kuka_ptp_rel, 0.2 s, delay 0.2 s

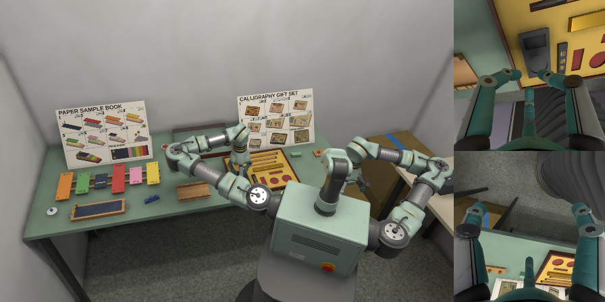R joints 97 28 -83 124 -118 117 130, 370 -80 110, 0 0 -100, -32 95 0, 142, tips 0 -82 147, 71 41 147, -71 41 147. L joints 116 83 -107 132 -117 114 -24, 311 377 83, -2 -5 -100, 81 -58 1, 31, tips 0 24 147, 20 -12 146, -20 -12 146. Torso joints 267. Base. Camera -673 73 1159, 69 26 -67, 36 -93 1

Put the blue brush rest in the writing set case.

L: PTP_REL {A1 -1.16, A2 6.62, A3 3.68, A4 -0.70, A5 -5.91, A6 6.62, A7 -3.12}
L: GRIP(32.3)
